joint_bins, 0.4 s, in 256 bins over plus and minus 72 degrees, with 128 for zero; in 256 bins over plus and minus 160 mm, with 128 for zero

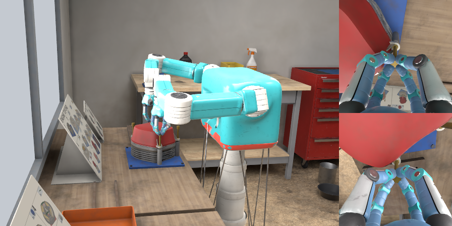R joints 89 53 -75 118 97 -86 138, 381 -143 976, 0 1 -100, 58 -81 0, 6, tips 0 -7 122, 9 0 122, 0 13 124, -10 0 123. L joints 85 35 -65 112 -89 96 -124, 365 62 978, 0 0 -100, -80 60 -1, 7, tips 0 9 123, 11 0 122, 0 -11 123, -10 0 122. Torso joints 428. Base. Camera 600 1528 1469, -18 -95 -26, -98 17 3

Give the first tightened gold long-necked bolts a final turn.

129 128 129 128 130 127 128 21 128 110 140 156 126 151 128 160 152 98 126 152 129 128 129 128 130 129 128 23 128 150 143 156 128 151 128 98 151 100 128 150 128 128 128 128
